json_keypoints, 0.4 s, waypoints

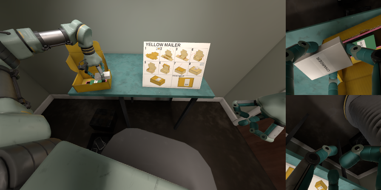R 351 -279 175, 2 14 -99, -50 86 11, 9, tips 0 0 147, 16 10 109, -16 10 108. L 485 430 128, 0 0 -100, -53 85 0, 54, tips 0 32 146, 32 -20 146, -31 -18 146. Base. Head 17 49. Camera 100 23 503, 63 19 -75, 30 -96 0
{"right": {"points": [348.1, -296.0, 293.5, 358.2, -291.8, 173.1, 343.4, -266.6, 176.3], "thumb": [0.0, 0.2, 146.7], "index": [16.1, 9.9, 108.6], "middle": [-16.4, 9.5, 108.0]}, "left": {"points": [484.4, 430.4, 247.7, 465.0, 461.7, 127.7, 504.2, 398.8, 127.8], "thumb": [0.0, 31.6, 145.9], "index": [32.5, -19.7, 146.1], "middle": [-30.6, -18.2, 146.5]}, "base": [0.0, 0.0, 0.000], "head": [0.300, 0.851]}

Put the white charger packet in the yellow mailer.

{"right": {"points": [348.0, -295.6, 293.7, 358.1, -291.5, 173.2, 343.2, -266.2, 176.5], "thumb": [0.0, -0.4, 146.6], "index": [15.4, 10.3, 109.1], "middle": [-15.9, 9.2, 107.7]}, "left": {"points": [494.6, 524.3, 232.5, 481.3, 550.6, 112.4, 508.0, 497.3, 112.6], "thumb": [0.0, 25.4, 144.4], "index": [19.8, -15.2, 143.1], "middle": [-16.7, -13.2, 142.5]}, "base": [-0.2, 0.0, 0.000]}
